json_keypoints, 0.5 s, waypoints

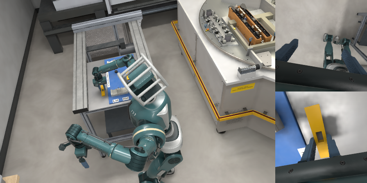R 422 -559 17, -1 0 -100, 99 11 -1, 27. L 366 317 447, 0 0 -100, 0 -100 0, 110. Base. Camera -3 963 1560, 6 -68 -73, -99 6 -14
{"right": {"points": [423.5, -558.9, 136.5, 398.7, -561.1, 16.8, 445.7, -556.1, 16.3]}, "left": {"points": [366.1, 316.5, 566.7, 366.2, 251.5, 446.7, 366.1, 381.5, 446.7]}, "base": [0.0, 0.0, 0.000]}

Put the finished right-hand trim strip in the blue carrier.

{"right": {"points": [423.5, -559.0, 139.5, 392.7, -561.8, 19.9, 451.6, -555.6, 19.2]}, "base": [0.1, -0.1, 0.000]}
